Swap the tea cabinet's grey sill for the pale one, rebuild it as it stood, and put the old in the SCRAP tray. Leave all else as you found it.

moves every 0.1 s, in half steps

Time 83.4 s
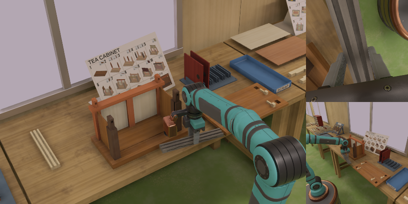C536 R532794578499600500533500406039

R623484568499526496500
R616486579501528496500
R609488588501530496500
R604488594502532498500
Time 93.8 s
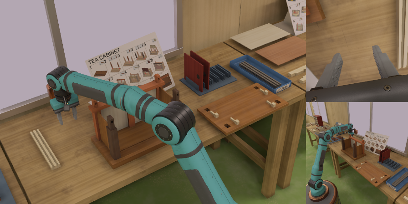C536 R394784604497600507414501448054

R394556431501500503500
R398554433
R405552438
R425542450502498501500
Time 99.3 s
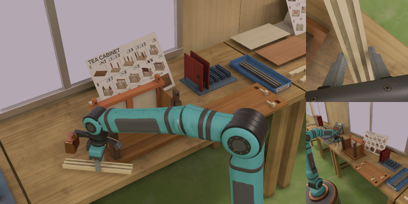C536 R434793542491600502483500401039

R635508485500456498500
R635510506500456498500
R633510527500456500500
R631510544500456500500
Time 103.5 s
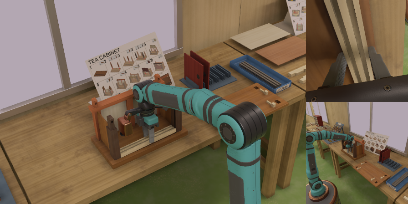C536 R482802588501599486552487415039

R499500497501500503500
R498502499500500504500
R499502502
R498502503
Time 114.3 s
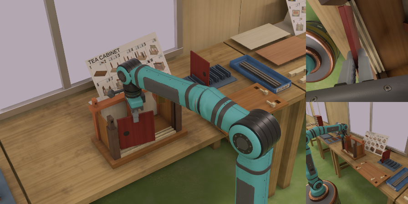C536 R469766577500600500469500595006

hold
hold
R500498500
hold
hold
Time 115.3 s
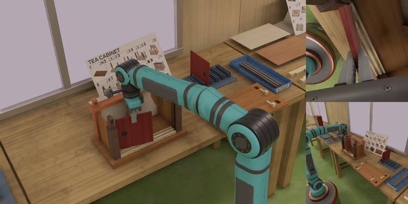C536 R468767578500600500470500595006

hold
R493498496
R485500493
R488500492
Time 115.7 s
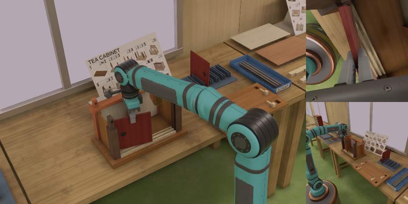C536 R467767577500600500470500595006

R496500492500498500500
R502498494500496500500
R501498498500492500500
R496498507500480500500
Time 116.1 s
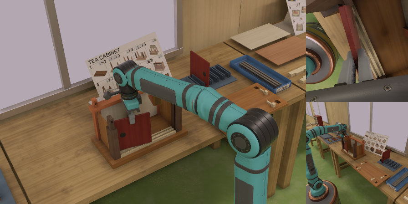C536 R466767577500600500467500594006

R490500516500470500500
R487500519501466498500
R488500517502470496500
R493504510502482496500
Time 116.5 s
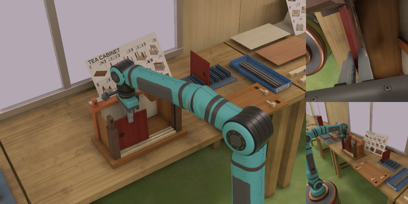C536 R464768580502600500450500587006

R497508505
R502510501
R503508499
R501506498501500503500
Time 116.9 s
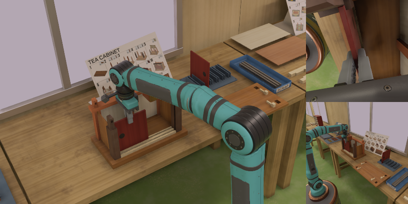C536 R464770580502600501448501586006

R499504497500500504500
hold
hold
R501498498499500502500
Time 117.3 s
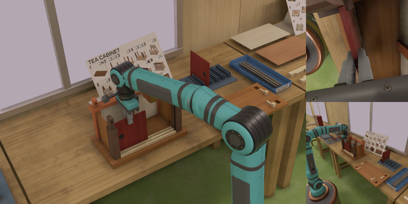C536 R464770580501600500448500586006

hold
hold
R503498499500500500516
hold
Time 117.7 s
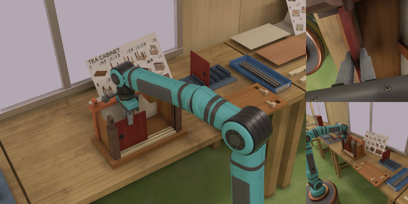C536 R464770580500600500448500585012

hold
hold
R501494498
R501482498
R503466499
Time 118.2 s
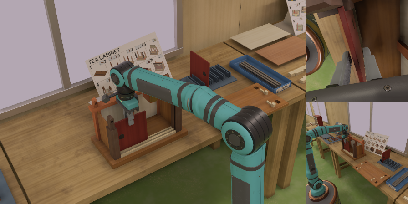C536 R463770580500600500448500585022

R507444504500496500500
R515430514500492500503
R532424536500482500500
R550432560500472500500
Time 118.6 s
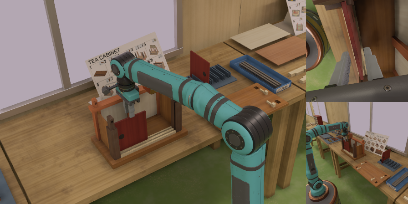C536 R465761581500600500446500584025

R567444580500464500500
R576454593500460500500
R580464600500460500500
R584470603500460500500
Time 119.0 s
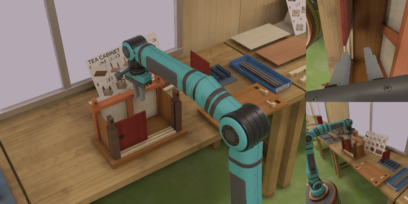C536 R477751597500600499427500569025

R583476606500462500500
R583478605503462500500
R582482606502462499500
R582484606502460499500
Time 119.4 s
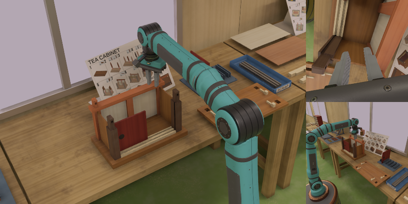C536 R491747616500600500413500550025

R581488608502460499500
R579492608502460499500
R577498609502462499500
R576504611500462500500
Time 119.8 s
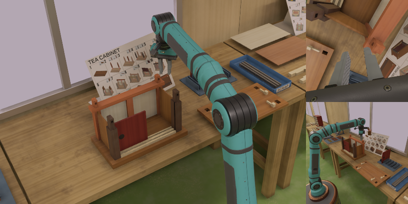C536 R504746635500600500404500528025

R574508612500462500500
R575512612500462500500
R574514611502462500500
R573516611502462500500
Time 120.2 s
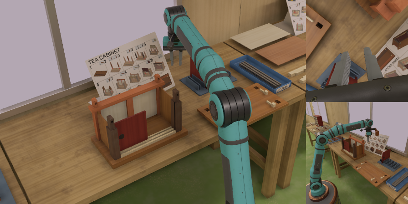C536 R517748654500600499400500505025

R570518610502462500500
R570520610502462500500
R569524610502462500500
R569526611500462498500
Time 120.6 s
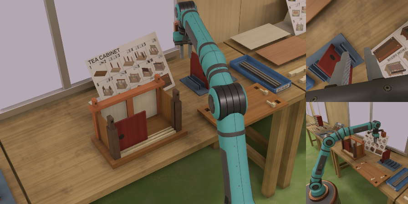C536 R529751674499600500402499482025

R568530610500462498500
R567534608500462498500
R563538603502462501500
R557540593502464501500
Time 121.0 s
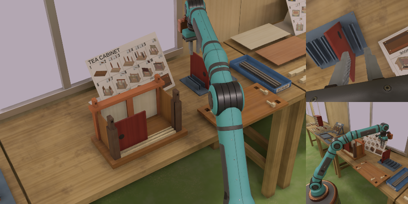C536 R541757693500600500408500460025

R544534574500472500500
R531526549500480500500
R516514525
hold
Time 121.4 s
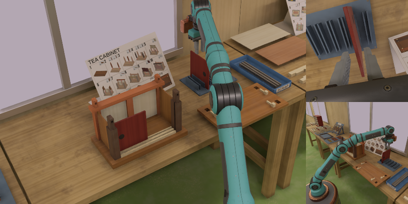C536 R547763703500600499414499448025

hold
R499496497501500498500
hold
hold
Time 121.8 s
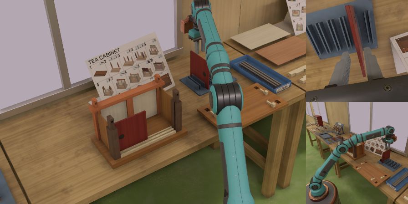C536 R548763704500600500415500447025

R499510497
R499524497
R498544496
R499556494
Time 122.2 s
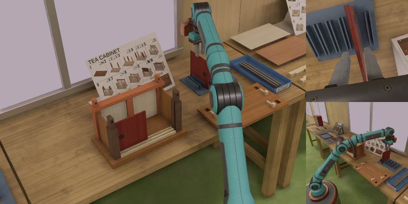C536 R548768704500600500415500448025

R498556496
R499546497
R499526497
hold
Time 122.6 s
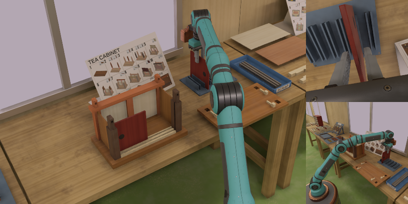C536 R548776704500600500415500448025

hold
R499496497500500500475
hold
hold
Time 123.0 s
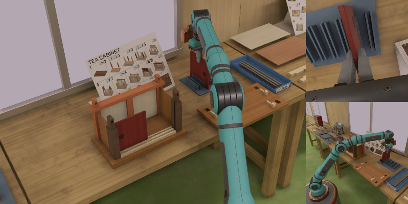C536 R548776704500600500415500448007

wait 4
R498496496
R496496495
hold
hold
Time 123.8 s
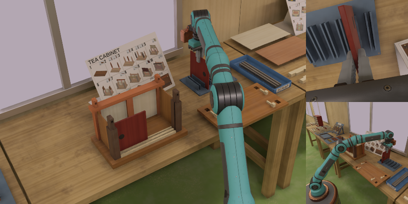C536 R547776704500600500415500448006

hold
R498480496
R499464494
R498444492500498500500
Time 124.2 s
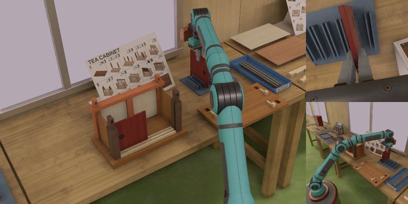C536 R547773703500600500415500448006

R499434486500494500500
R499436460500486500500
R500442429499474502500
R500454395500466500500
